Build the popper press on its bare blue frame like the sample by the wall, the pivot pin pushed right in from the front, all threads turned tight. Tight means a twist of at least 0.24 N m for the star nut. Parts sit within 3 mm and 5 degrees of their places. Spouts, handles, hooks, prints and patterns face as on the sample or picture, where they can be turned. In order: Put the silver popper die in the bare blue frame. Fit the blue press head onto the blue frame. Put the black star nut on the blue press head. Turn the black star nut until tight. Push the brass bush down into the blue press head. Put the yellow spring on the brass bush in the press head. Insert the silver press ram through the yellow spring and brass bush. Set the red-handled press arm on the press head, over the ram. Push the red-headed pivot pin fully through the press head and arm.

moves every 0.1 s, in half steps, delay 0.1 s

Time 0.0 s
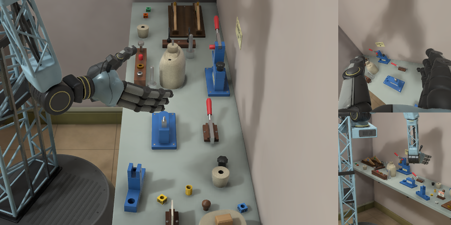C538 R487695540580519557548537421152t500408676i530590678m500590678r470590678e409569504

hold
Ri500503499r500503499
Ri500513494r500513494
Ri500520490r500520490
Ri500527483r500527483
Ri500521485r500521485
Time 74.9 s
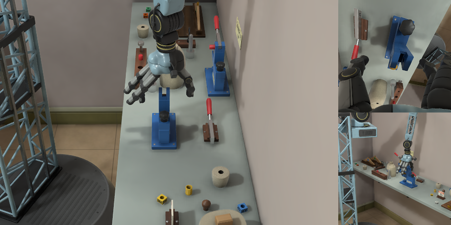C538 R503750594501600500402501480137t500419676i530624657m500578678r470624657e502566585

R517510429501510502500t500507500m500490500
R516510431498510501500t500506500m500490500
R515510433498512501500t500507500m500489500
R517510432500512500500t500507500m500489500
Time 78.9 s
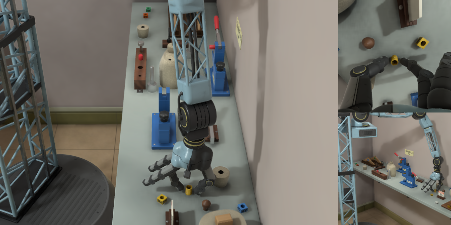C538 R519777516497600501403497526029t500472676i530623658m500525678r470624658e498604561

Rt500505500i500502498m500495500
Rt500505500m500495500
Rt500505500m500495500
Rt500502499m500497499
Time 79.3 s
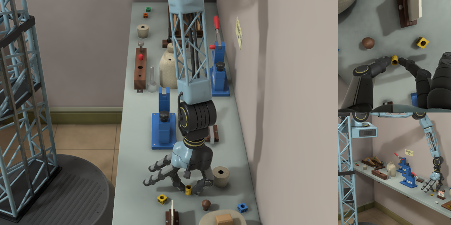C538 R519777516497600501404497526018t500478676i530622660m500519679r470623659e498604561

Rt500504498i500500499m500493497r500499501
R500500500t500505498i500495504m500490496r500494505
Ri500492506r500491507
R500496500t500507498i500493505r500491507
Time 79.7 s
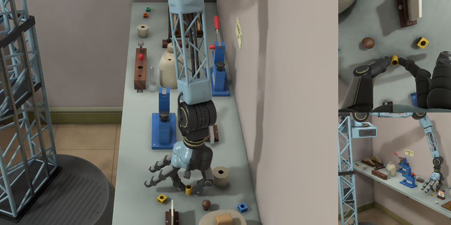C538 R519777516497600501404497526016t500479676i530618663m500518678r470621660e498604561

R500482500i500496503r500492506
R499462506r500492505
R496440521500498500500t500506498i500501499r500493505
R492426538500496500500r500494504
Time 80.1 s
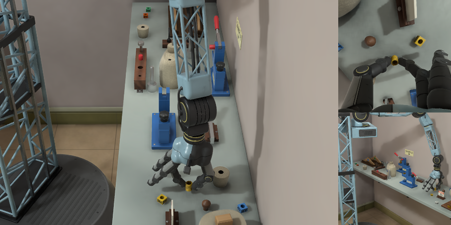C538 R519773517497600501404497526015t500479676i530608670m500518678r470610669e498600561

R488422559500492500500
R484426575500488500500r500499500
R481434585500486503500
R480440589500486503500i500504497r500499500
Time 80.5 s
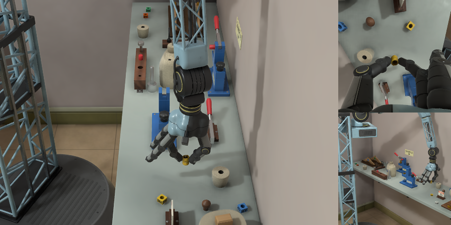C538 R516756530498600500402498520016t500479676i530604673m500518678r470604672e499581566

R481444593501486502500r500496502
R479448595501488502500r500495503
R479450595501488502500r500495503
R480452599501486502500
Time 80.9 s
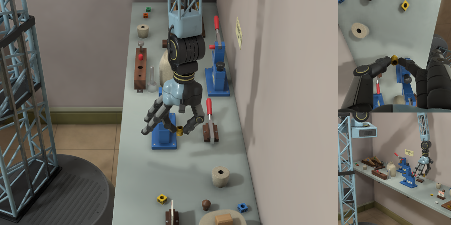C538 R513745547497600499401497511016t500479676i530602674m500518678r470602673e498565575

R479452597501486502500
R479454597501488502500
R479456597501488502500
R480458599501486502500
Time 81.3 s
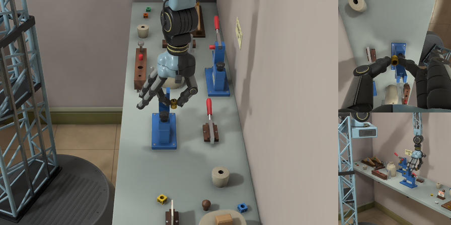C538 R508734571497600499400497500016t500479676i530602674m500518678r470598675e497553586

R478462600501486502500
R478468600500488500500
R479482595500488500500
R480498586501486502500
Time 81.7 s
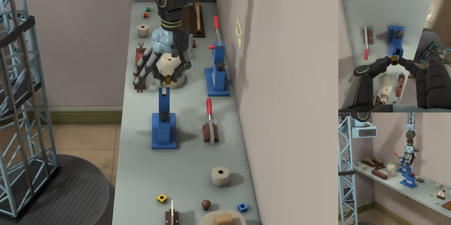C538 R503727592497600499400497491015t500479676i530602674m500518678r470598675e496544599

R487526563501486502500
R493550536501488502500
R497572515501488502500
R500580503502488499500
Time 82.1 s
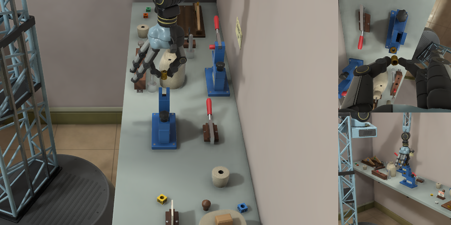C538 R501732604496600499402496482015t500479676i530602674m500518678r470598675e499548605

R498568501502490499500e524568470
R499546498500492500500e516546485
R500522500e507524489
Re501508492
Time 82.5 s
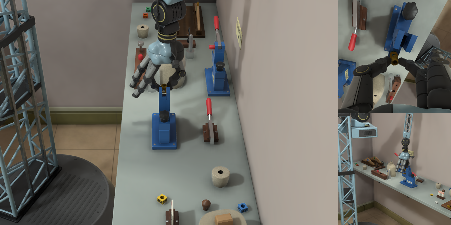C538 R501747604496600499404496474015t500479676i530602674m500518678r470598675e505562601

Re499500498
Re500500500
R498500501e500500500
hold
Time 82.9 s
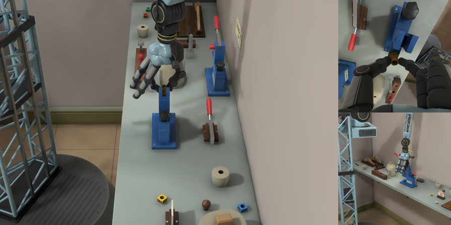C538 R501747604496600499404496474015t500479676i530602674m500518678r470598675e505562600

hold
hold
R502504499502500499500
R502508499
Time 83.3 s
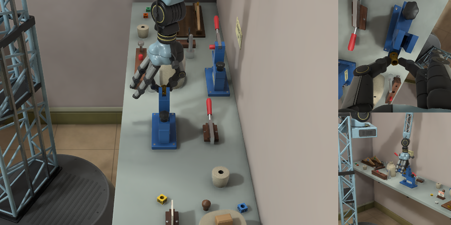C538 R501747604496600499404496474015t500479676i530602674m500518678r470598675e505563600

R500510497
R500510500e505510506
R501510502e505510506
R500510500
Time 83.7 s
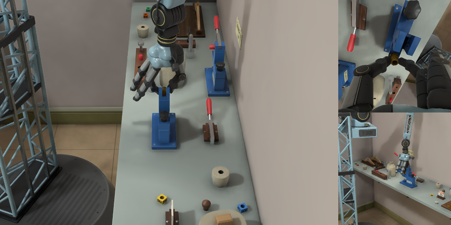C538 R501749604497600499403497474015t500479676i530602674m500518678r470598675e505565598

R499510498
R500510500
R500500500
R500498500
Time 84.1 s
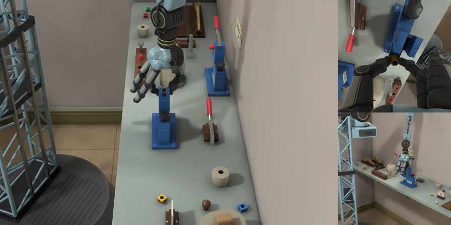C538 R501751604497600499403497474015t500480676i530602674m500518678r470598675e506566598

hold
hold
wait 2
Rt500505498i500506497m500492497
R500500500500502500500t500502499i500502499m500497499
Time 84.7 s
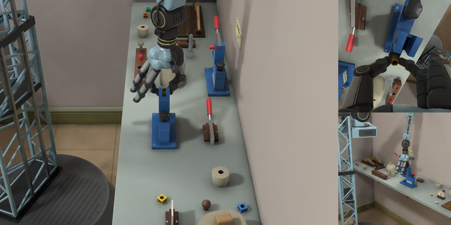C538 R501750604497600499403497474015t500480676i530602674m500518678r470598675e506566598

Rt500499500i500499500m500501500
R500500500500500500500
Rt500499500i500498501
Rt500499500i500497502m500501500
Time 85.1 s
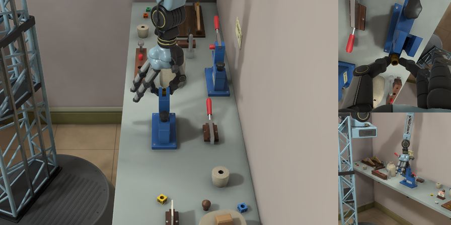C538 R501750604497600499403497475018t500479676i530602674m500520678r470598675e506566598

Rt500497500i500501500m500502500r500505497
R500498500t500494500i500508495m500506500r500510494
R500480500t500492500i500516489m500507500r500515491
R500462503500498500500t500494500i500512492r500515490
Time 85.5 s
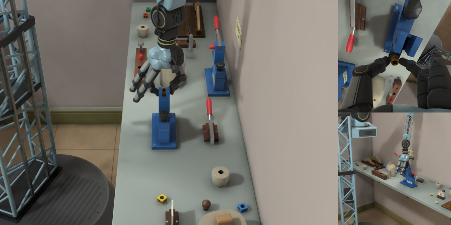C538 R501750604497600499403497475021t500477676i530602674m500521678r470601674e506566598

R496454514499492498500i500515488r500512491
R492458532497484497500i500510492
R485466561496476495500i500508493r500506495
R480476586496468495500i500505496
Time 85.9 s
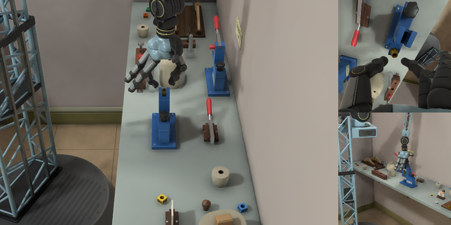C538 R500742607498600498405498469034t500470676i530619662m500528678r470616665e503557603

R474484601496464495500i500503497
R474492607495464494500r500505496
R474496604495466494500r500505496e499500622
R474498604495466494500r500505496e493502627
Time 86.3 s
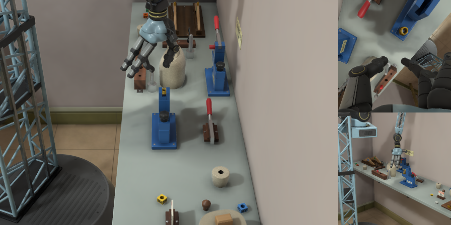C538 R497738625502600496414500449035t500470676i530624658m500528678r470619662e504554621

R474500607495464494500r500503497
R475502605495464494500
R475502605496466495500
R474504604495466494500r500501499
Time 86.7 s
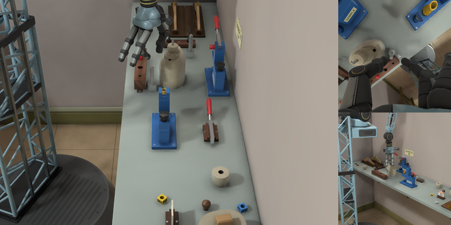C538 R491738647508599493430501429035t500470676i530624657m500528678r470623658e501555648

R474504601495466494500
R476504600495466494500
R476506600496466495500e438506620
R476510600496466495500e430510619
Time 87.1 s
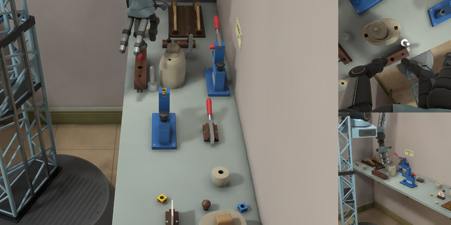C538 R486738672515599493453501412035t500470676i530624657m500528678r470624657e492556675

R476516600495466494500e426516615
R477524599496466493500e423524612
R476536591496464493500e430538601
R479548579495464494500
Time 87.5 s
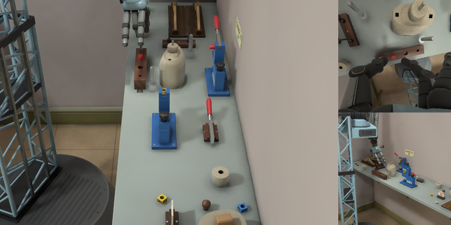C538 R481742694521598494477499403035t500470676i530624657m500528678r470624657e476560700

R487548554496470495500
R494542528499480496500
R499526506500488497500
R500510500
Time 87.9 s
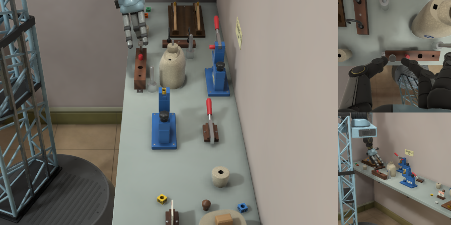C538 R478752706525597496498496400035t500470676i530624657m500528678r470624657e467570713

hold
hold
R497516500
R494532502
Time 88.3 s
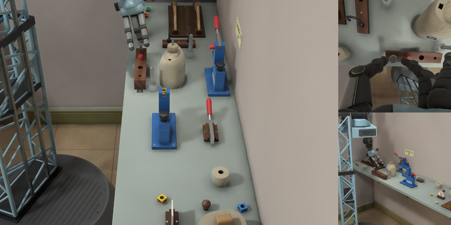C538 R478753707526597497500496400035t500470676i530624657m500528678r470624657e468571713

R495540504
R498534501
R499520498
hold
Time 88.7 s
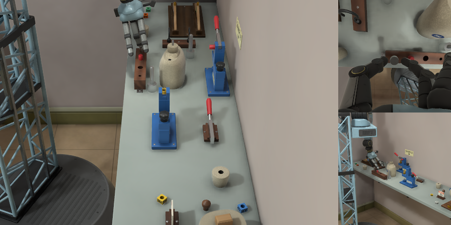C538 R477759707526597496500496400035t500470676i530624657m500528678r470624657e469579714

R500500500
hold
Rt500502500m500498500
R500500500500502500500t500505500m500494500
Rt500505500
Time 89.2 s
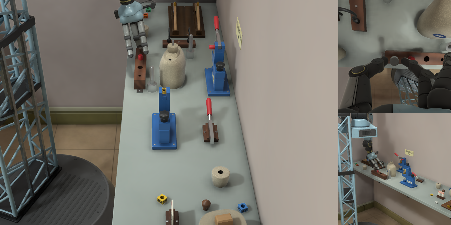C538 R477761707526597497500497400033t500471676i530624657m500527678r470624657e470580714

Rt500505500m500494500
Rt500505500m500494500
Rt500501500m500498500
Rt500503499i500499501m500495498r500499501
